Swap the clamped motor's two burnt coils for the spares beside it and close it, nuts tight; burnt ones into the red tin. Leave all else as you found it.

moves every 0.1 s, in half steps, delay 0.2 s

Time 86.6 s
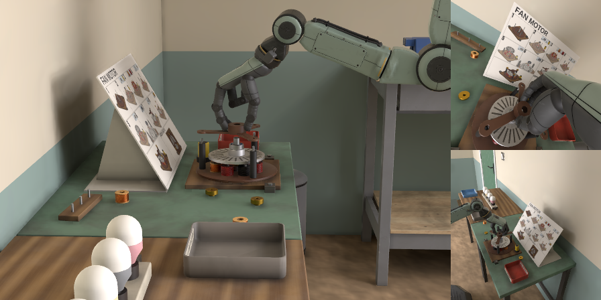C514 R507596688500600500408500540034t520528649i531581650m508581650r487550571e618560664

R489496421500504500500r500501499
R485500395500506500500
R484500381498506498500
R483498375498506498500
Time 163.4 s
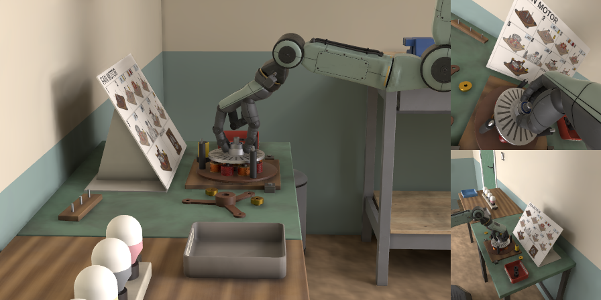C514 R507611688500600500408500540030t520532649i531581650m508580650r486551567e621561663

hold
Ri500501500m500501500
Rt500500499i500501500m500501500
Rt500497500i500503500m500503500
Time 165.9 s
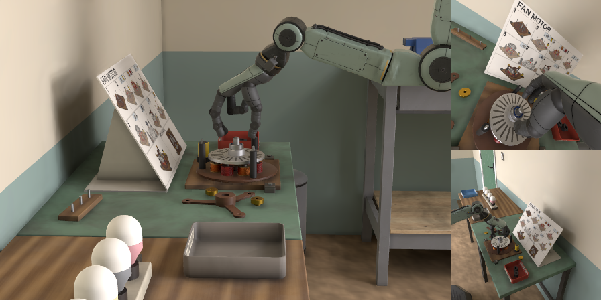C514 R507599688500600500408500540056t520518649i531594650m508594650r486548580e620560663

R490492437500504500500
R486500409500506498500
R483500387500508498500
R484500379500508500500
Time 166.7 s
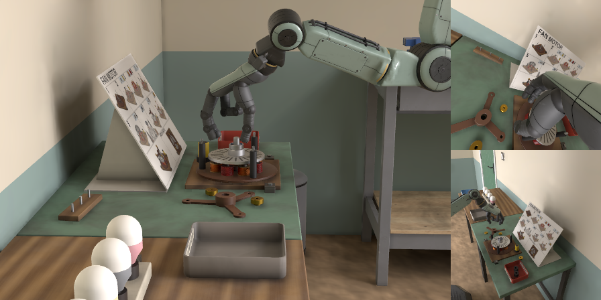C514 R502595650500600500413500549056t520518649i531594650m508594650r486548580e613560659

R495568458
R498566482
R499548496
R500526502
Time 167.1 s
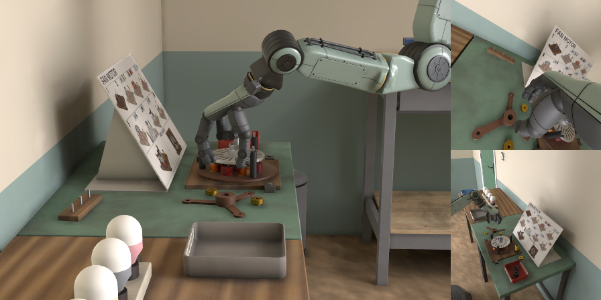C514 R500607636501600500414500551056t520518649i531594650m508594650r486548580e608559654

hold
hold
hold
hold
hold
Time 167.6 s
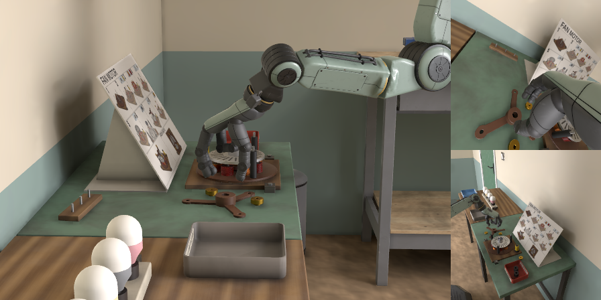C514 R500612636500600500414500551056t520518649i531594650m508594650r486548580e609559654

hold
R502516500
R502534500
R502546500
R500546498
R500536500
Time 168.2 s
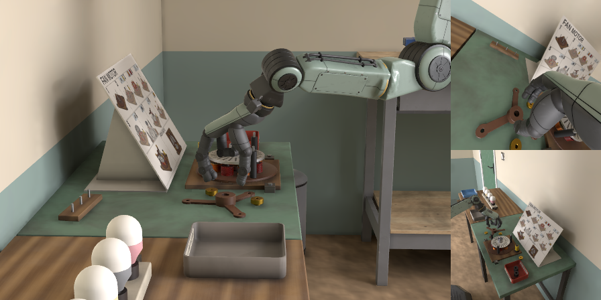C514 R500616636500600500414501551056t520518649i531594650m508594650r486548580e609559655

R500524500
R500512500
hold
hold
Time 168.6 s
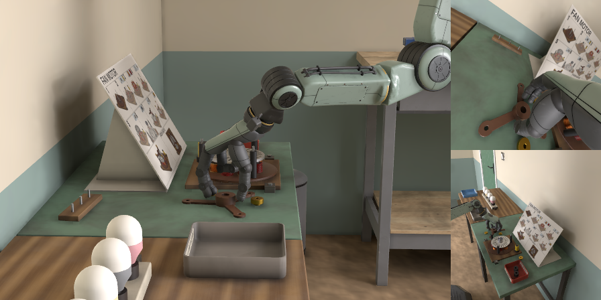C514 R500623636500600499414501551056t520518649i531594650m508594650r486548580e609559654

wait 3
Rt500504500i500496500m500496500
Rt500505500i500495500m500495500
Ri500495500m500495500
Rt499504500i500495500m500495500
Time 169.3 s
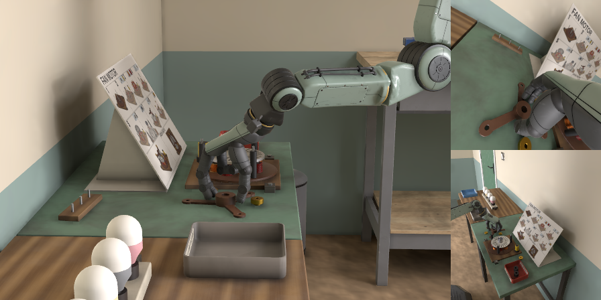C514 R500624636500600499414500551052t520520649i531592650m508592650r486548580e609559654

Rt499504500i500495500m500495500
Ri500495500m500495500
Rt500504500i500495500m500495500
Rt500504500i500495500m500495500
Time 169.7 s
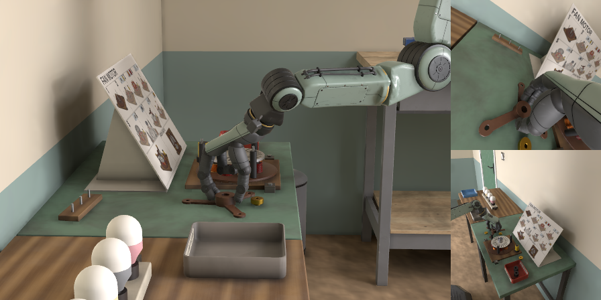C514 R500624636500600499414500551040t519525649i531585650m508585650r486548580e609559654

Rt500501500i500499500m500499500
Rt501510498i499496499m500496498r500500498
Rt502520495i499491497m500492496r500500496
Rt502526493i498488496m500489495
R500500500r500500496
Ri498487497m499488496r500500497
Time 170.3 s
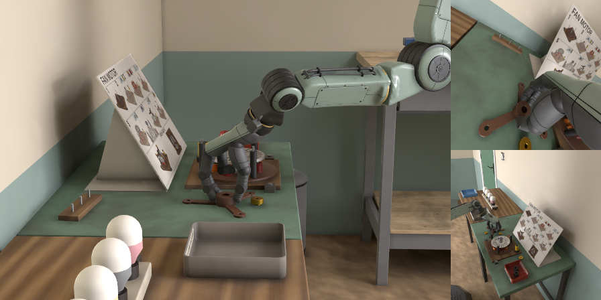C514 R501624636500600500414501551034t519528648i531582650m508582649r486548577e609559654

R500492500r500501497
R500482500r500501497
R500464500
R500440500r500501497
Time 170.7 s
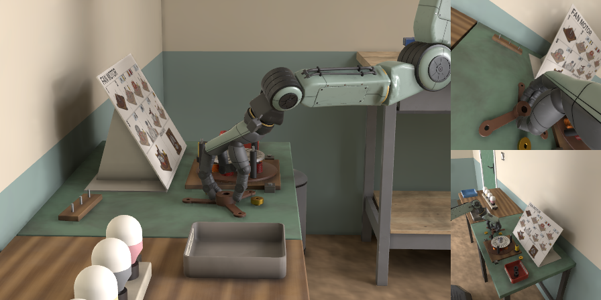C514 R500623636500600499414500551034t519529648i531582650m508582649r486549573e609559654

R500418500
R500404500r500501497
R500408502
R501424504
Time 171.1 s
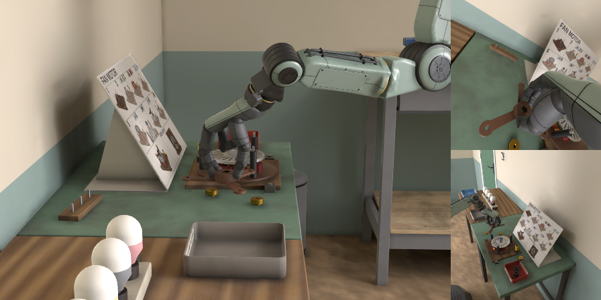C514 R501608636500600499414500551034t519528648i531582650m507582649r486550569e609559655

R502448518502498500500
R504474538
R508492566500496500500
R512496592500492500500
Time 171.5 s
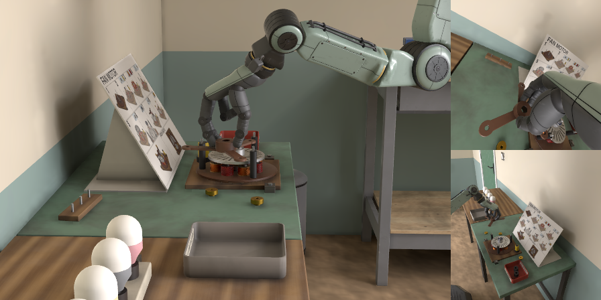C514 R501594639500600500414500550034t519528648i531582650m507582649r486551568e608558654

R514498612500490500500
R516500621500490500500
R516500621500490500500
R515498613502492500500
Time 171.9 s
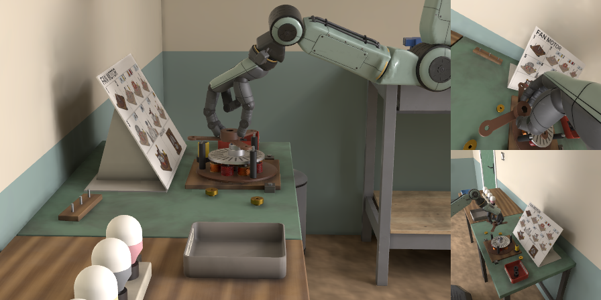C514 R504593660500600499411500545034t519528648i531582650m507582649r486551568e614560659

R513500595502494500500
R510502574502494500500
R506510548502496502500
R503520522
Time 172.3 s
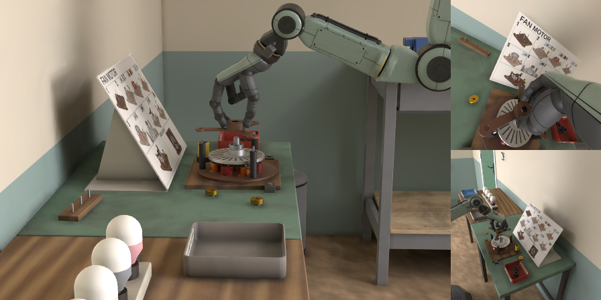C514 R507594683501600499408501539034t519528648i531582650m507582649r486551568e618560663

R501520506
R500510500
hold
hold
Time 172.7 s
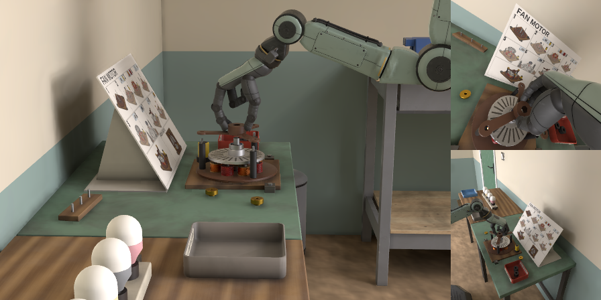C514 R507597688500600500407500538034t519528648i531582650m507582649r486551568e619560664

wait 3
R500502500500502500500
R500504500500504500500
R500504498500504500500
R500504498
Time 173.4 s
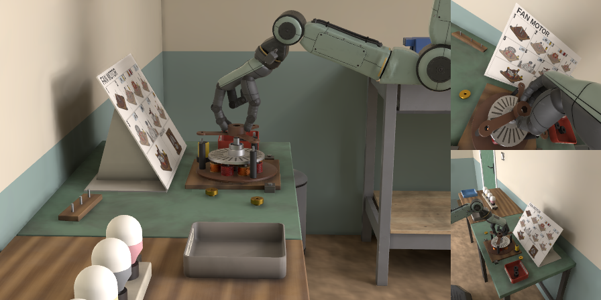C514 R507598688500600500408500538034t519528648i531582650m507582649r486551568e619560664

R500506500
R500508500
R500508500
R500508500
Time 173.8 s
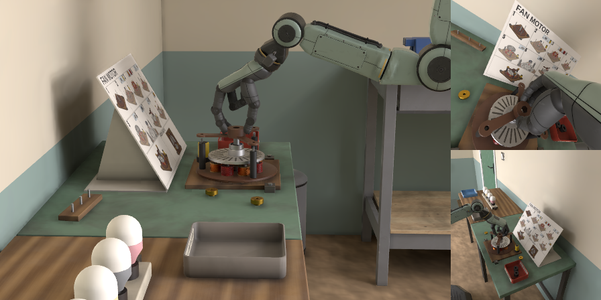C514 R507599688500600500408500540034t519528648i531582650m507582649r486551568e619560664

R500506500
R502504500
hold
R500500500
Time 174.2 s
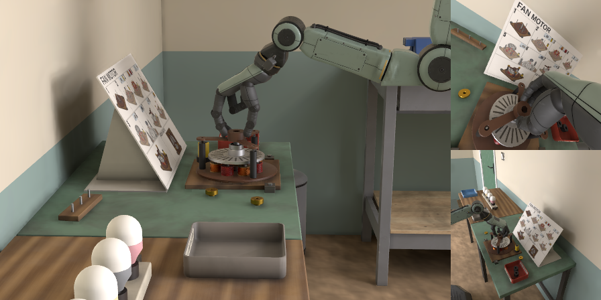C514 R507601688500600500408500540034t519528648i531582650m507582649r486551568e619560664

hold
hold
R500504500
R500510500
R500508500t501525493m500489497r500501500
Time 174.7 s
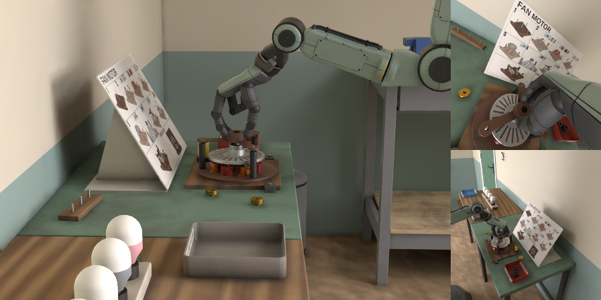C514 R507601688500600500408500540034t519528648i531582650m507582649r486551568e620560663

R500502500
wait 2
R500500500t501513497i499493498m500494498
Rt501500500i500499500m500499500
Rt500499500i500501500m500501500
